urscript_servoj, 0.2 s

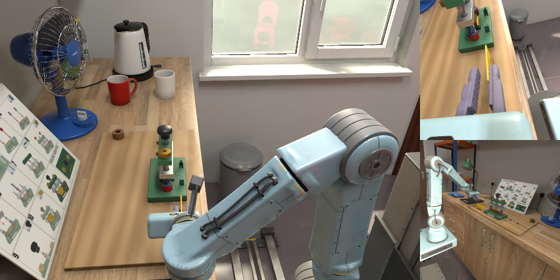R joints 16 -2 28 131 -97 102 -82, 355 -112 93, 1 -93 -36, -100 -1 0, 15. Torso joints 325. Base. Camera 361 485 664, -8 -83 -54, -100 8 1
servoj([0.2813, -0.0423, 0.4923, 2.2794, -1.6974, 1.7846, -1.4372])
rq_move(202)
set_torso([0.325])
set_base([0.000, 0.000, 0.0000])

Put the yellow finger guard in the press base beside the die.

servoj([0.2826, -0.0371, 0.4903, 2.2821, -1.7011, 1.7829, -1.4294])
